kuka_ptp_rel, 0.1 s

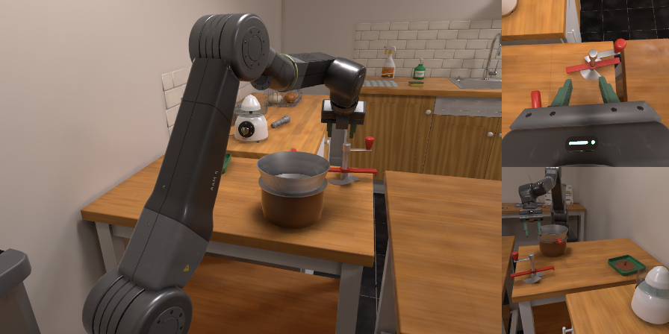R joints 15 41 53 17 53 -28, 756 -203 1093, 61 8 -79, 11 -99 -1, 50. Torso joints 421. Base. Camera -251 -302 1398, 86 33 -38, 34 -94 -2

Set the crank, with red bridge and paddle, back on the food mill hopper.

PTP_REL {A1 0.60, A2 1.77, A3 -2.91, A4 1.23, A5 0.54, A6 -1.84}
